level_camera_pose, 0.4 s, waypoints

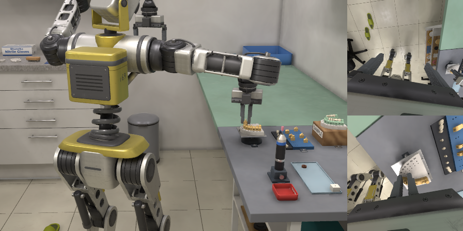R 274 529 1505, 0 100 0, 97 0 -25, 13. L -100 278 1755, 0 100 0, 95 0 -30, 110. Base. Camera 612, 0 32 95, 100 0 0
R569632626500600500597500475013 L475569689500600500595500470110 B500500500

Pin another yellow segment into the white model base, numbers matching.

R568634626500600500597500475009
